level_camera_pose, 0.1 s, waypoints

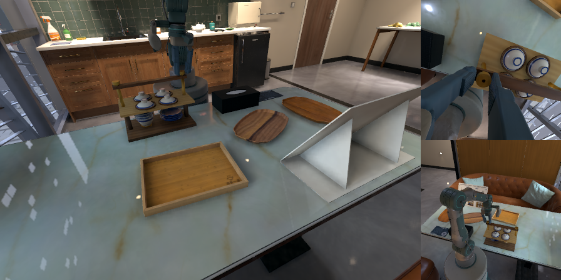R -143 218 842, -9 99 -4, -89 -10 -44, 29. Base. Camera 1187, -2 56 83, 100 3 0
R464555461491599496411490456029 B500500500

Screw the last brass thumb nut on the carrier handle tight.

R464555461491599495411489455036 B500499500
